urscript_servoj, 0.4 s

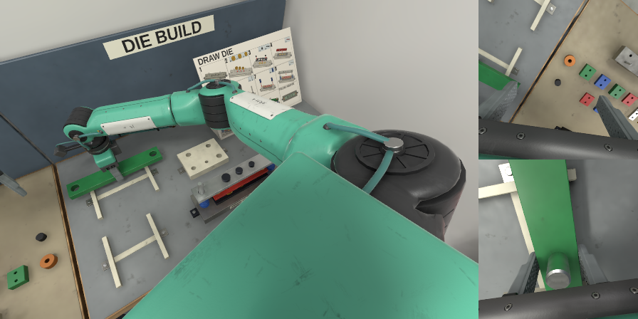R joints 68 17 -83 63 -109 81 -30, 703 -97 43, 0 0 -100, 97 -24 0, 52. L joints 79 34 -75 98 -98 100 -109, 601 142 252, 0 0 -100, -15 99 0, 110. Torso joints 753. Base. Head -47 53. Camera 111 -53 685, 41 -44 -80, -73 -69 1
servoj([1.1894, 0.2979, -1.4514, 1.1025, -1.9022, 1.4069, -0.5166]) # right
rq_move(135) # right
servoj([1.3828, 0.5891, -1.3119, 1.7145, -1.7099, 1.7436, -1.8955]) # left
rq_move(0) # left
set_torso([0.753])
set_base([0.000, 0.000, 0.0000])
set_head([-0.8158, 0.9211])

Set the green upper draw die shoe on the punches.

servoj([1.2180, 0.5009, -1.4308, 1.4512, -1.8764, 1.4967, -0.3877]) # right
rq_move(159) # right
servoj([1.3821, 0.5904, -1.3119, 1.7168, -1.7105, 1.7430, -1.8946]) # left
set_base([0.000, 0.000, 0.0002])
set_head([-0.8131, 0.9199])
